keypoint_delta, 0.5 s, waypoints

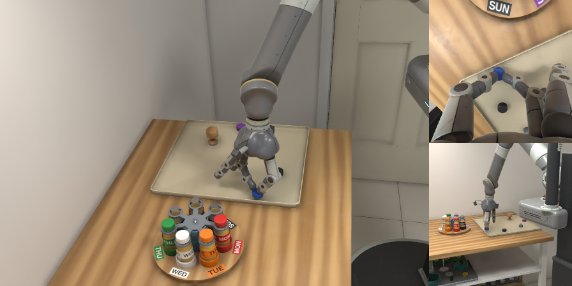R 48 814 973, -5 99 -9, -75 2 66, 8, tips 0 -18 175, 30 110 169, 0 13 177, -30 105 171. Camera 864, -5 57 82, 100 8 0

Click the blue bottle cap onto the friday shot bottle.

R442430461489500506505500500t500515494i500501500m500478490r500493504
